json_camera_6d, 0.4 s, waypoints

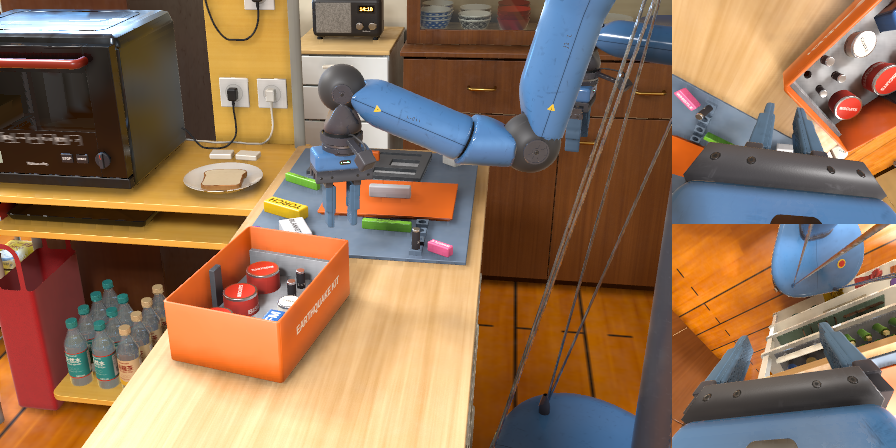R 520 -186 1773, 3 91 42, -43 39 -81, 94. L 8 -12 1389, 0 91 42, -97 10 -22, 28. Base. Camera 707, -3 -91 -42
{"right": {"position": [0.520, -0.186, 1.773], "rotation": [0.904, 0.154, -0.398, -0.426, 0.394, -0.815], "gripper": 0.094}, "left": {"position": [0.008, -0.012, 1.389], "rotation": [0.245, 0.409, -0.879, -0.970, 0.100, -0.224], "gripper": 0.028}, "base": [0.000, 0.000, 0.000]}

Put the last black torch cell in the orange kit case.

{"right": {"position": [0.521, -0.186, 1.773], "rotation": [0.904, 0.154, -0.398, -0.426, 0.393, -0.815], "gripper": 0.094}, "left": {"position": [0.129, -0.027, 1.492], "rotation": [0.205, 0.411, -0.888, -0.979, 0.100, -0.180], "gripper": 0.028}, "base": [0.000, 0.000, 0.000]}
